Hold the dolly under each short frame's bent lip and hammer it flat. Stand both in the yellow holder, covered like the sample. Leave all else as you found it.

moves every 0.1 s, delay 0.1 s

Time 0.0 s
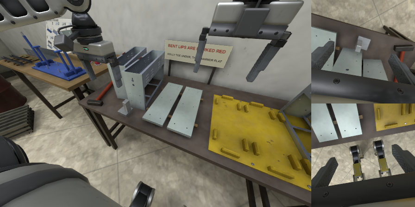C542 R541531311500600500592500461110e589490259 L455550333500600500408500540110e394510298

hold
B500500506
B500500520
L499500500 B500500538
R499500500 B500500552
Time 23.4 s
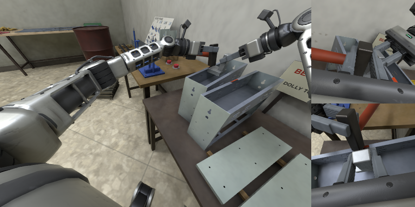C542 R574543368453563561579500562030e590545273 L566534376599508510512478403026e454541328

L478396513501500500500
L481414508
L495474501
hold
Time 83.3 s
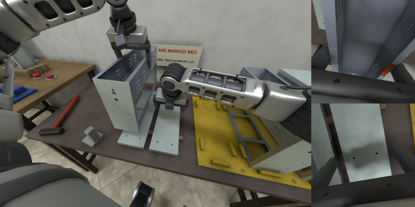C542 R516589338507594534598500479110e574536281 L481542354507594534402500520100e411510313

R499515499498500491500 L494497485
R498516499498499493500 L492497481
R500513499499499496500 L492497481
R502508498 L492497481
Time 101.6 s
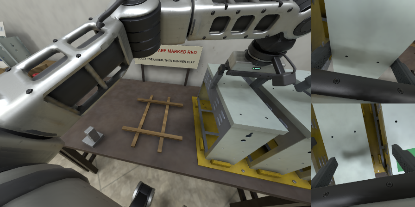C542 R611541306507594533598500480110e624522226 L567554330506594533402499520110e492507310

R504479478 L499478499
R505477475 L497473498
R504479477e501492486 L492469495e494482494
R503483482 L488467492
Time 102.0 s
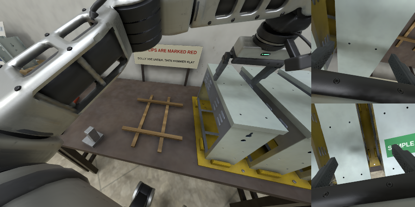C542 R613531297507594534598500480110e625520221 L566544330506594533402500520110e492503309

R502491491 L483469489
R501498498 L480472488
R500500500 L482478489
L486484491
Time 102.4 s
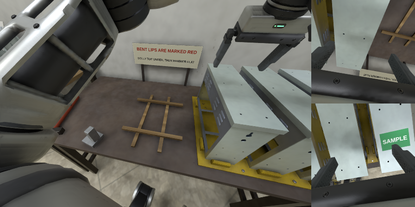C542 R613528293507594533598500480110e625518218 L559531325506594534402500520110e486495308

L492492495
hold
L500500500
hold
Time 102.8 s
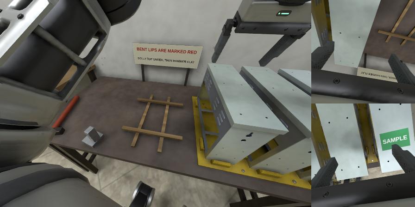C542 R613528293507594533598500480110e625518218 L556528323506594533402500520110e482493308

hold
hold
hold
hold
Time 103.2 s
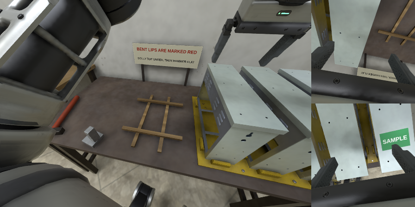C542 R613528293507594533598500480110e625518218 L556528323506594533402499520110e482493308

hold
hold
hold
hold
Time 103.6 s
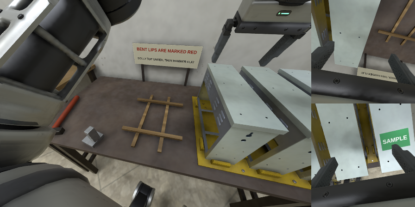C542 R613528293507594533598500480110e625518218 L556528323506594533402499520110e482493308

done
